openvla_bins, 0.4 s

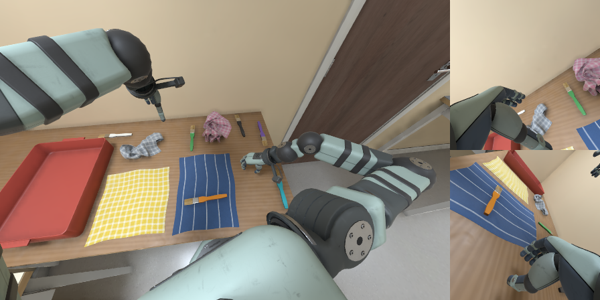R 111 84 656, -1 56 83, -92 -32 21, 39, tips 13 14 105, 17 65 106, 3 66 106, -10 66 103. L -216 -133 489, 0 57 82, 47 72 -51, 81, tips 13 10 103, 18 -89 104, 3 -89 105, -11 -90 102. Base. Head -28 55. Camera 642, 0 -57 -82

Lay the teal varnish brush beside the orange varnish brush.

184 150 115 127 105 95 126 128 128 128 128 128 128 128 128 128 128 128 128 128 128 128 128 128 128 255 128 128 128 128 128 128 128 128 128 128 128 128 128 128 128 128 128
